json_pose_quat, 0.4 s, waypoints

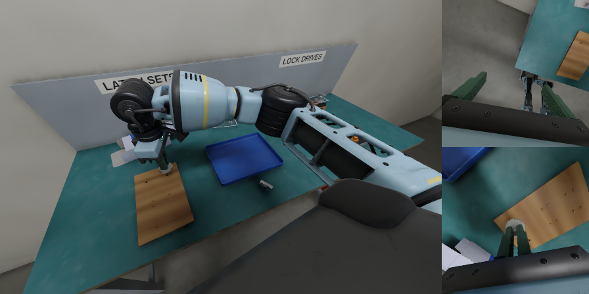R 531 -12 71, 1 -1 -100, -91 42 -1, 9. L 403 339 274, 0 0 -100, 0 -100 0, 110. Base. Head -28 46. Camera 206 -37 427, 62 -32 -72, -46 -89 0
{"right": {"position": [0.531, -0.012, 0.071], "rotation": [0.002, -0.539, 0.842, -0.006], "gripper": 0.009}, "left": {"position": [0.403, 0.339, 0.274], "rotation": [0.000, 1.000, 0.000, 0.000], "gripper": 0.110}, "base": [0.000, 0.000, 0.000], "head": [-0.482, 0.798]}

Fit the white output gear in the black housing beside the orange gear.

{"right": {"position": [0.497, -0.156, 0.095], "rotation": [0.004, -0.446, 0.895, -0.003], "gripper": 0.006}, "left": {"position": [0.403, 0.338, 0.274]}}
